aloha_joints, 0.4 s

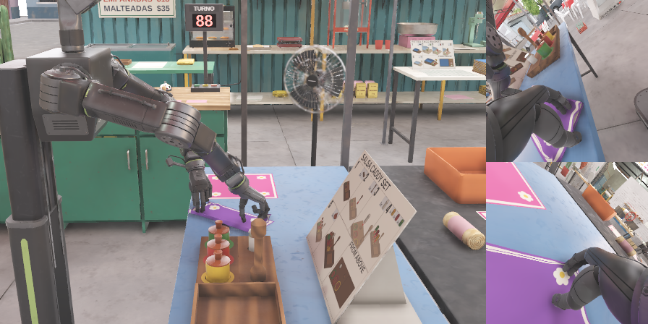R joints 80 18 -123 82 39 -38 82, 556 -33 13, -3 -1 -100, 94 34 -3, 41, tips 13 13 105, 20 66 105, 5 66 105, -8 34 55, -18 33 50. L joints 46 45 -85 111 51 -42 -1, 383 64 13, -1 3 -100, -34 94 3, 40, tips 12 -13 104, 20 -66 105, 5 -65 105, -8 -33 55, -18 -32 50. Torso joints 818. Base. Camera 479 -1520 670, 3 95 -31, 100 -3 0
[0.807, 0.788, -1.489, 1.945, 0.898, -0.734, -0.016, 0.50, 0.012, -0.013, 0.104, 0.020, -0.066, 0.105, 0.005, -0.065, 0.105, -0.008, -0.033, 0.055, -0.018, -0.032, 0.050, 1.392, 0.312, -2.141, 1.425, 0.676, -0.657, 1.425, 0.50, 0.013, 0.013, 0.105, 0.020, 0.066, 0.105, 0.005, 0.066, 0.105, -0.008, 0.034, 0.055, -0.018, 0.033, 0.050, 0.818, 0.000, 0.000, 0.000]

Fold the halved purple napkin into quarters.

[0.586, 0.684, -1.370, 2.061, 0.405, -0.974, 0.535, 0.52, 0.012, -0.014, 0.104, 0.021, -0.068, 0.106, 0.005, -0.068, 0.106, -0.008, -0.034, 0.055, -0.018, -0.033, 0.049, 1.428, 0.249, -2.219, 1.346, 0.873, -0.400, 1.049, 0.52, 0.013, 0.013, 0.105, 0.020, 0.067, 0.105, 0.005, 0.066, 0.106, -0.008, 0.034, 0.055, -0.017, 0.033, 0.049, 0.818, 0.000, 0.000, 0.000]
